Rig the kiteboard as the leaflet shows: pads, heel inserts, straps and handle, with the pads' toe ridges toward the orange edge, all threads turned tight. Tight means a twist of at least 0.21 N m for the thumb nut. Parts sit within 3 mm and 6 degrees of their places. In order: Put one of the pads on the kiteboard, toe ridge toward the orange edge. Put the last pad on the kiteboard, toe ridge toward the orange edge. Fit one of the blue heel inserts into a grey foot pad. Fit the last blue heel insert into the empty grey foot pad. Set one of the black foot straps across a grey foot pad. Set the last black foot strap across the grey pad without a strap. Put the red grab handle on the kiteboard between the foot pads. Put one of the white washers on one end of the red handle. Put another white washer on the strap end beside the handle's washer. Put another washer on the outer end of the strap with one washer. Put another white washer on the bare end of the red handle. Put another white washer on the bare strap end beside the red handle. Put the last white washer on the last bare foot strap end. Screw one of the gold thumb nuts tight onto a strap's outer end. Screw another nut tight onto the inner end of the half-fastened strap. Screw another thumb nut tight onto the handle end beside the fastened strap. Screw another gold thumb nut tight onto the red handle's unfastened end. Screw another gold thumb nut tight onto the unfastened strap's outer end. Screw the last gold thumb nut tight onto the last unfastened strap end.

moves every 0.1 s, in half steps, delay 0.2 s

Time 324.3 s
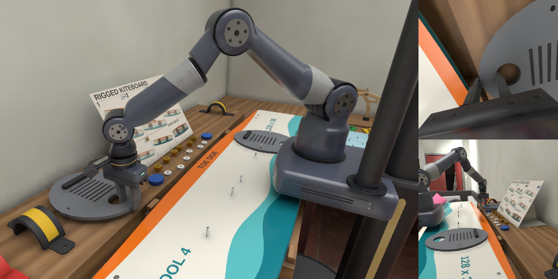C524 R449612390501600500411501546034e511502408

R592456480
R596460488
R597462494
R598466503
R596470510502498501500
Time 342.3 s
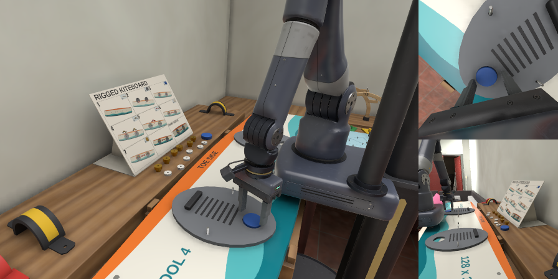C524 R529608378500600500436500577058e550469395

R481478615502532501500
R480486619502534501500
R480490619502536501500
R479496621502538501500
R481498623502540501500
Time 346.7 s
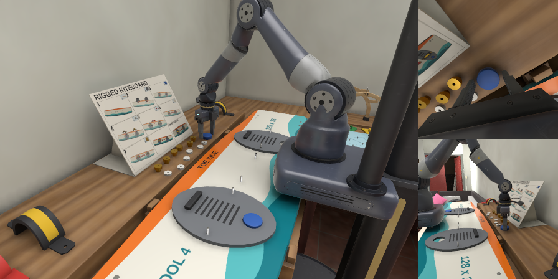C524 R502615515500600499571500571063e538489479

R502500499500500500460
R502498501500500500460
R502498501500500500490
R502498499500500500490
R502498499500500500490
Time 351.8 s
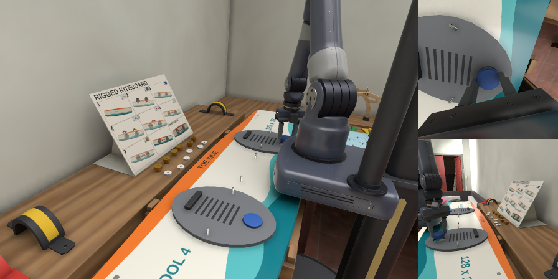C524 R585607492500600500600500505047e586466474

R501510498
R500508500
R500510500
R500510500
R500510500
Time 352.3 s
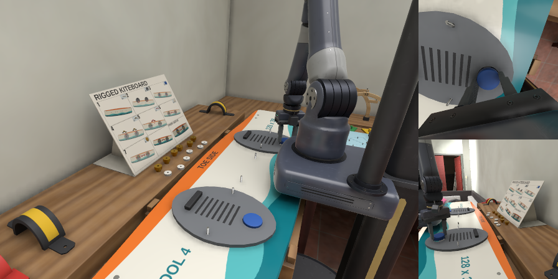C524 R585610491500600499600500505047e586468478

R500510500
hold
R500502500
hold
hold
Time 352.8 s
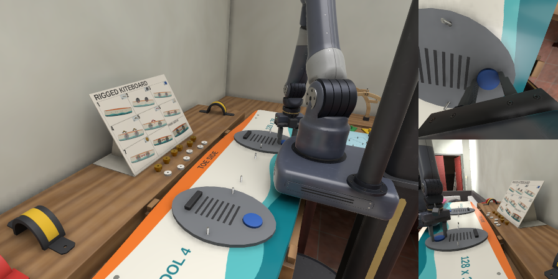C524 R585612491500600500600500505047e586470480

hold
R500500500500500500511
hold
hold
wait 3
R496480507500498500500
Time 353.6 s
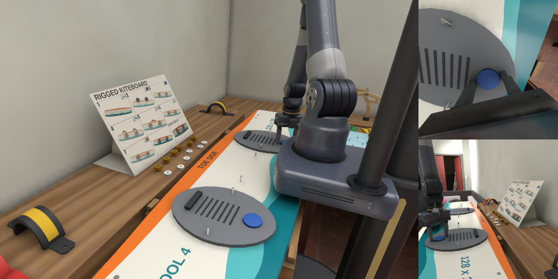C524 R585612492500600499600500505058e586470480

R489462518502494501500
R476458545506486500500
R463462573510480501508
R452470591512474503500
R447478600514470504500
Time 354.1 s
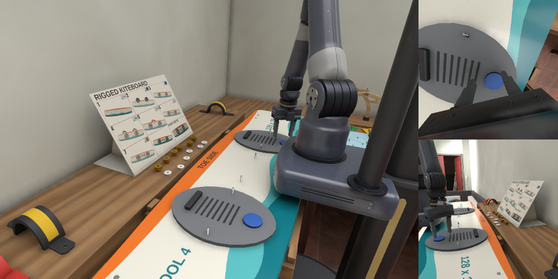C524 R582605499500600503599500512058e584466474

R443482607514468504500
R444486605514466504500
R444488605513464505500
R443490607514464508500
R444492605514464508500
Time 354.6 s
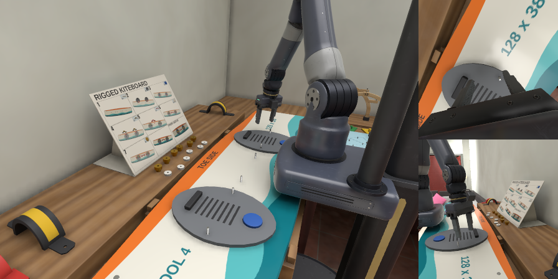C524 R566600526494599514591500541066e579468476

R442492605512464509500
R442494605512464509500
R442494603512464509500
R442496603512464511500
R442496603511464513500
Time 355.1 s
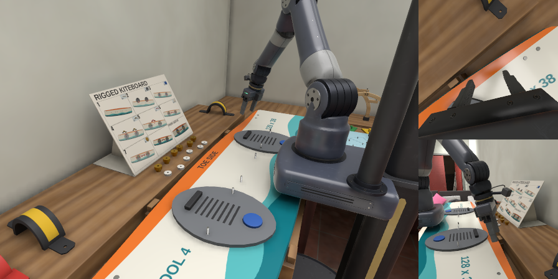C524 R548598558479596520570500571066e574479490

R445496601509466513500
R443496601509466513500
R446498598509470513500
R449500592507474512500
R454502581505478512500
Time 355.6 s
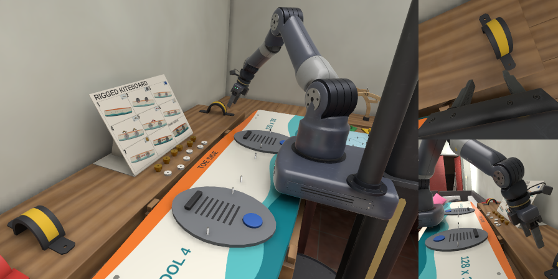C524 R533598583464591518546501589066e571494502

R463504565504482509500
R473502547504488507500
R483502533503494505500
R491502518
R496504507501500502500
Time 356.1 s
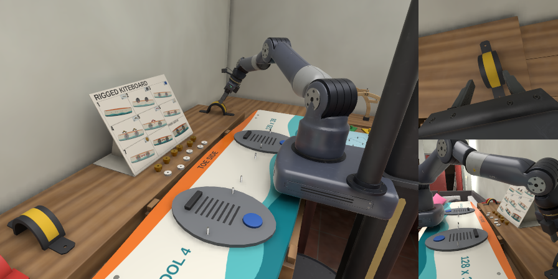C524 R523598601453587514530501595066e568520514

hold
hold
hold
hold
hold
R503496497
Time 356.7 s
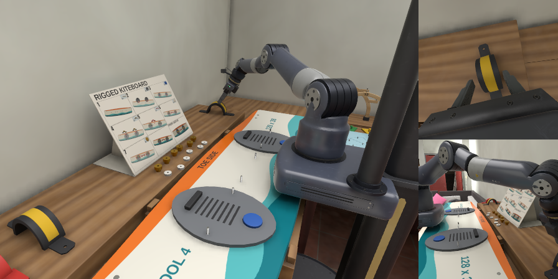C524 R522599603452587514530501596066e568526515

hold
hold
hold
R501508498
R500520500
R500526500
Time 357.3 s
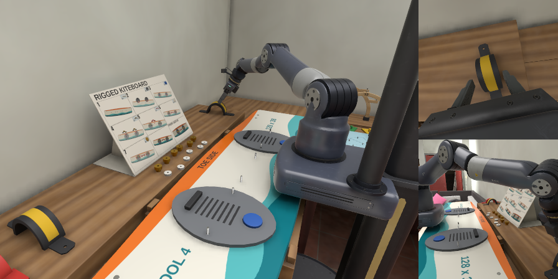C524 R522599603452587514530500596066e568525515

R501524498
R501522498
R501516498
R501508498
hold
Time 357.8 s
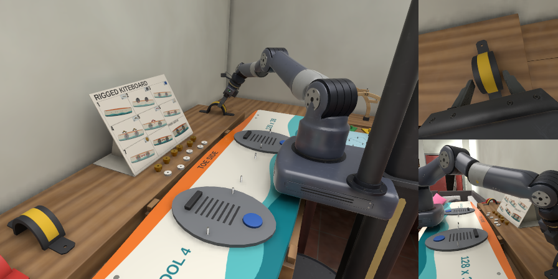C524 R522606603452587514529501596066e568530516

hold
R501498498500500500460
R501498498500500500460
R501498498500500500460
R501496498500500500460
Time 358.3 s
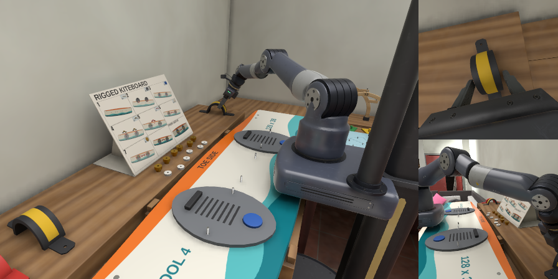C524 R522607603452587514529501596063e568531516

R501496498500500500490
R501496498502500501490
R501496498502500501490
hold
R501498496
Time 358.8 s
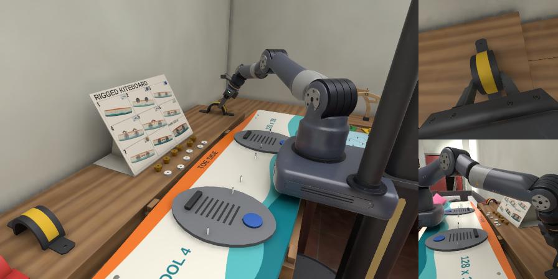C524 R522607603452587515530500596054e568531516

hold
hold
R508478494
R519460489
R545450477
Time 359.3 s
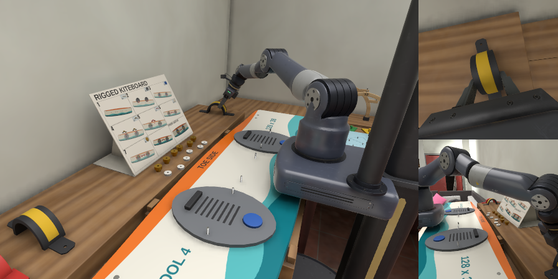C524 R522607603452587514529500596054e568530516

R567454464
R581458457
R586466454
R591472451
R589478453498500499500
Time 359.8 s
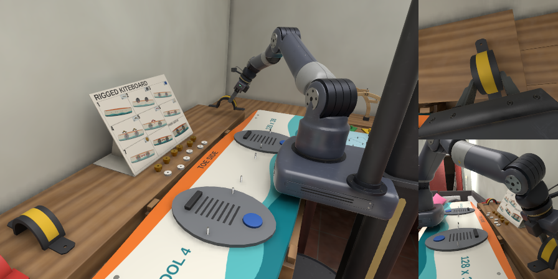C524 R538595595452586515530500595054e575510512

R579482458
R567488464
R550494474
R536498482
R519502489
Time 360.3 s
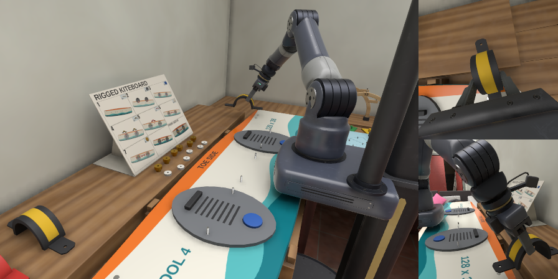C524 R559591585452587515530500595054e587496505

R506502493
hold
R501500498
hold
hold
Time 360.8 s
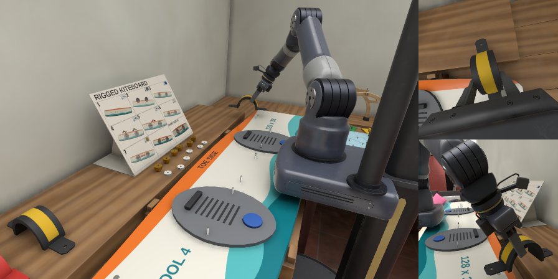C524 R563592583452587514530501595054e590494504

hold
B500506500
B500516500
B500528499
B501538499
B501546499
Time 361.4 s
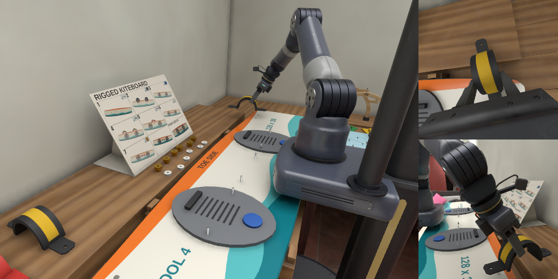C524 R562592581452587514530501595054e588494501

B501555499
B500561498
B500564498
B501567498
B501564499
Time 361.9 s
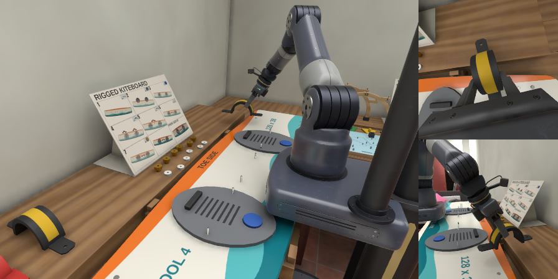C524 R551592557452587515530501595054e577494478

B501563499
B500560498
R501496498 B500552498
B500543499
B501533500
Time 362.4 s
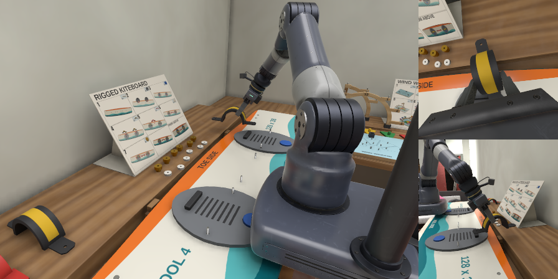C524 R536592526453587515531501595054e563494447

B501523500
B500512499
hold
hold
hold
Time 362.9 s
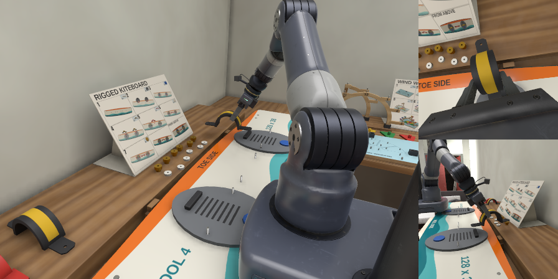C524 R530592511453587515531500595054e556494432

hold
R501496498
R503484497500506500500
R505472495500512500500
R510472492500522500500
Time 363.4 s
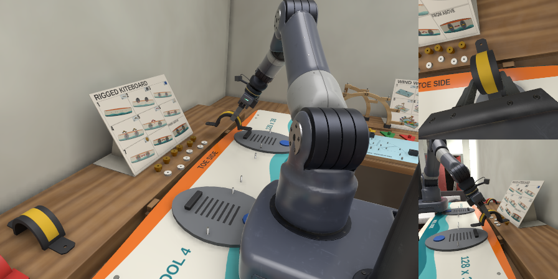C524 R530591512453587515532501595054e556494432

R515482489500532500500
R519490490500538500500
R519494489500538500500
R519496489500536500500
R519498490500536500500
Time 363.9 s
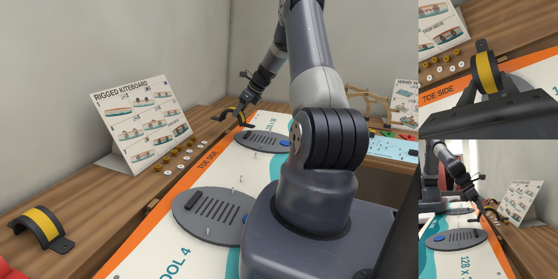C524 R534587510459587527556501583054e556486426

R519500490500538500500
R517500490500538500500
R518500488500536500500
R519500490501536498500
R519502490501538498500
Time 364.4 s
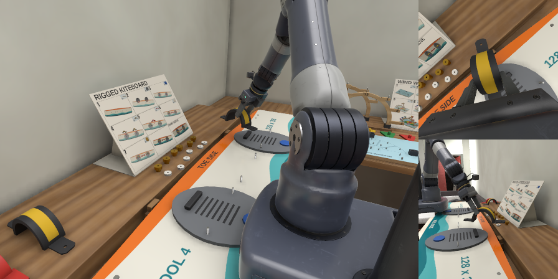C524 R540587508472587541583501556054e555480420

R517502490500538500500
R518502488500538500500
R519504489500538500500
R519504489500538500500
R519502489502538501500
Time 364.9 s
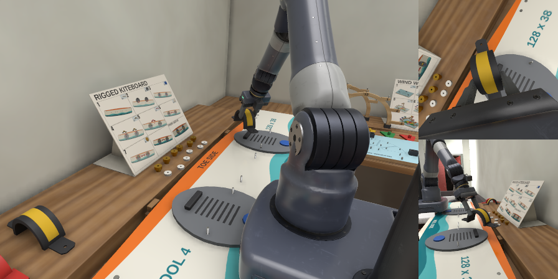C524 R544588505487587547596500527054e553477418

R520504487500536500500
R520504487500538500500
R520506487500540500500
R518506486500538500500
R520508485500538500500
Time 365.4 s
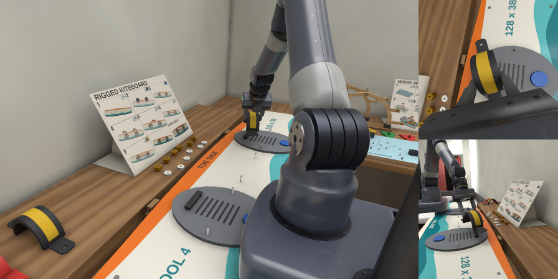C524 R550590502506587549599500488054e550476416

R522508485501538498500
R520510485501532498500
R518512486502524501500
R513510489502514501500
R506506493
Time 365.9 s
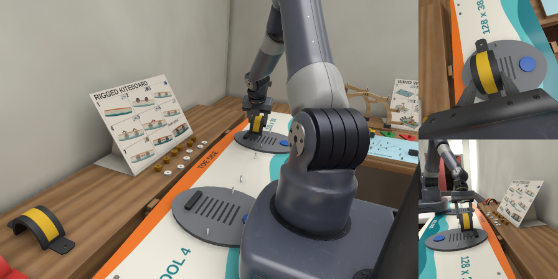C524 R556593499521587545591499459054e548477417

hold
hold
R500498500
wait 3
R503498497
R507500496
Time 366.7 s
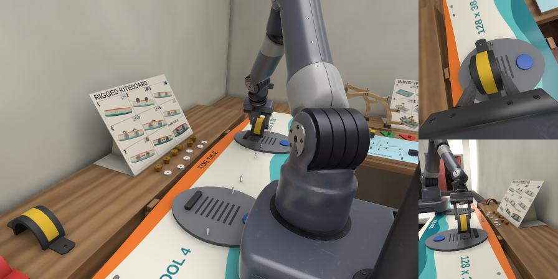C524 R557594498522587545590499457054e548478418

R509500496
R511500497
R511498497
R509498496500502500500
R510500494
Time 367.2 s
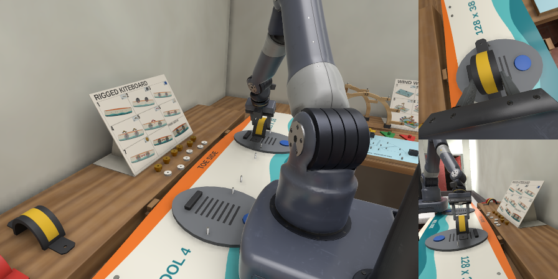C524 R559594498522587545590499457054e550478418

R512500495
R511500497
R509500496
R510502494
R510502494
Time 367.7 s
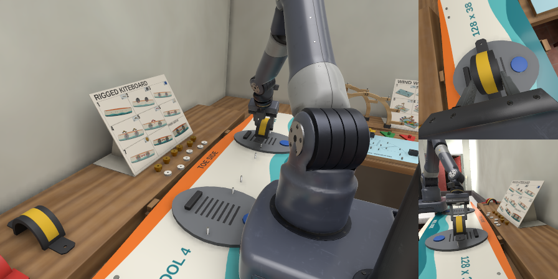C524 R562595497522587544590499456054e551478418

R509502496
R509504498
R507506498
R502508499
R501510498
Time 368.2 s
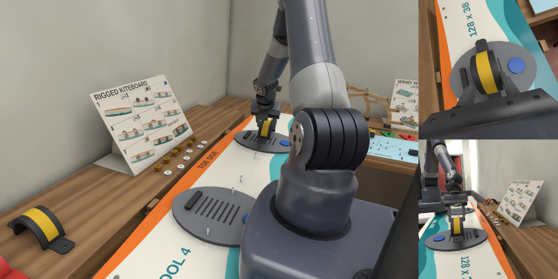C524 R564596496522587544590499456054e552478418

R498510499
R499510498
R499514498
R501518498
R500498500498500501500
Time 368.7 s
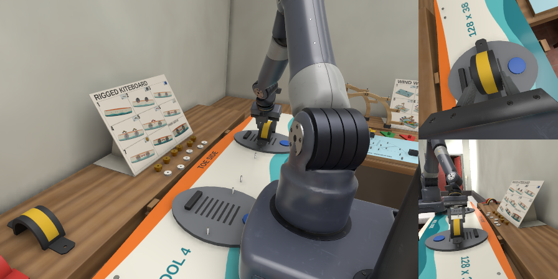C524 R564598496523586546590499456054e552479420

hold
hold
hold
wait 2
R498484501498500499500
R491472504
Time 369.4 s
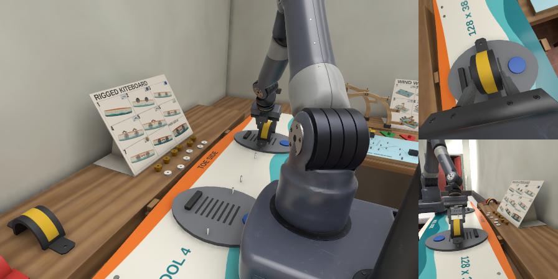C524 R564598496522587545590500456054e552479419

R479472509
R470482513
R472492513
R482502508
R491504504
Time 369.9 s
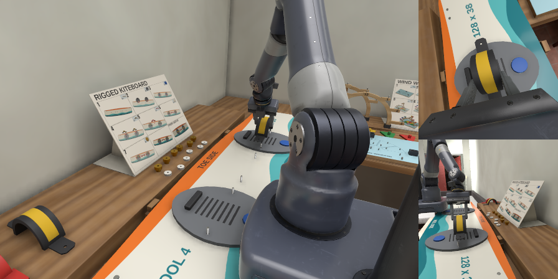C524 R559593499523587544590499456054e549478418

R496502501
hold
R501500498
hold
hold
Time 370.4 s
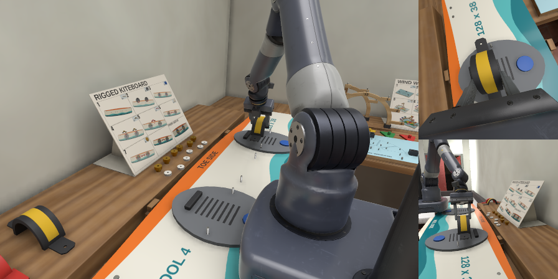C524 R557594500523587544590499456054e548479419

hold
R503498497
R505498495
R508498494
R510500494
R510500494
R510500494
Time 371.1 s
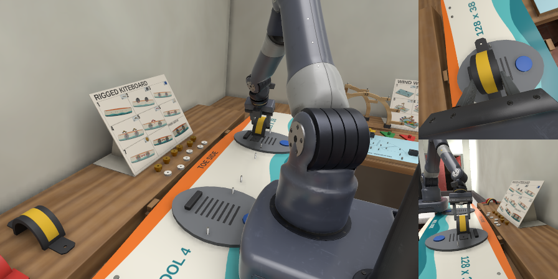C524 R558594499523587544590499456054e549478419

R510500494
R510500492
R508500492
R508500494
R510500494
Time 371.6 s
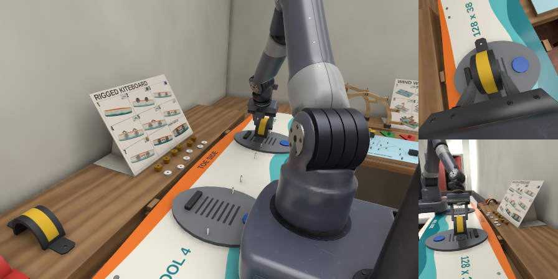C524 R561594498522587544590499456054e551478418

R510502494
R508502494
R505506495
R503506497
R502508499
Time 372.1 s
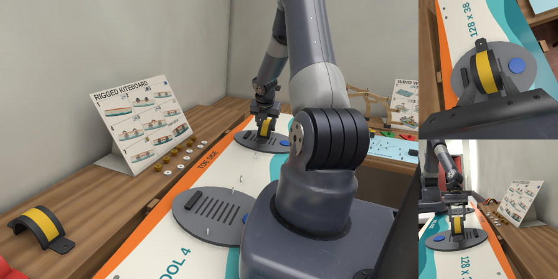C524 R563595497522587544590499456054e552478418

R501508498
R501508498
R501508498
R501510498
R500510500
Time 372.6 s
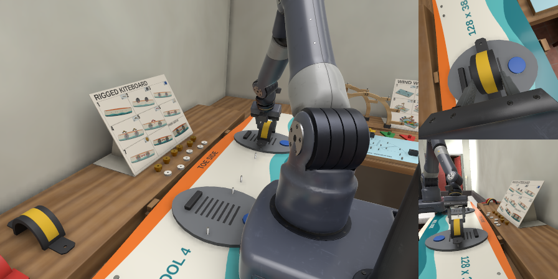C524 R564598496522587544590499456054e552479420

R501508498
R501508498
R501510498
hold
R501502498
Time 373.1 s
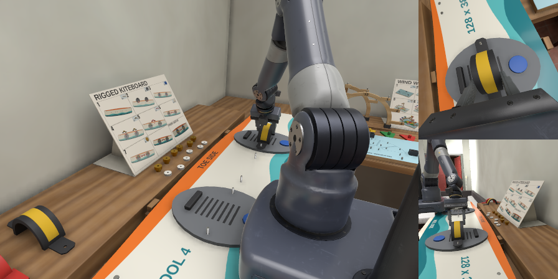C524 R564601496522587544590499456054e552481422

hold
hold
R501498498
hold
hold
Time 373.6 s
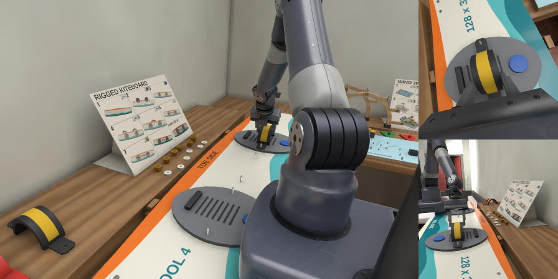C524 R564602496522587544590499456054e552481422

hold
R500498500500500500513
hold
hold
hold
hold
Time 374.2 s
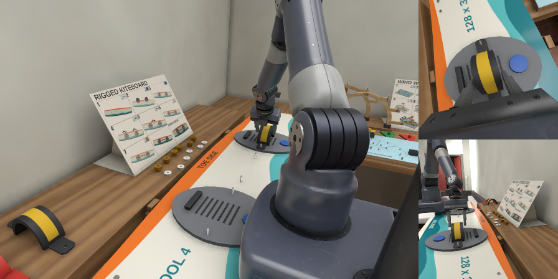C524 R564602496522587543590499456065e552481422

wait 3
R501500498
hold
hold
R498500499
hold
R501498498
R499484496
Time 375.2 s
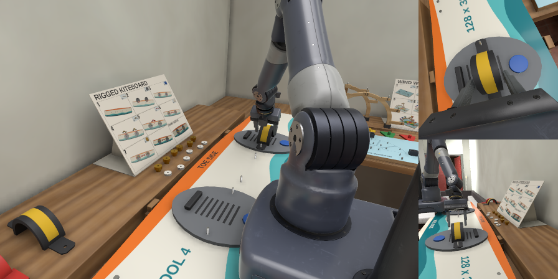C524 R564602496522587544590499456067e552481422

R491466494
R469464477498496501500
R441474456495488503500
R419484440493482502500
R406488432493478502500
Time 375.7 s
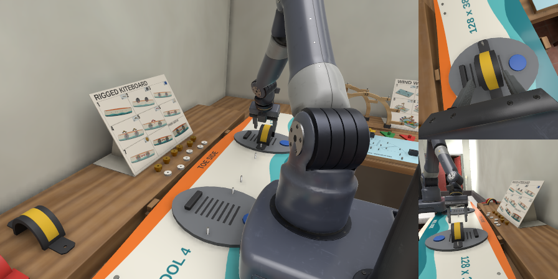C524 R561597494521588543590499457067e551478418

R401492429491476502500
R399494426491476504500
R399498426491476504500
R398498424491472504500
R398498424491472502500
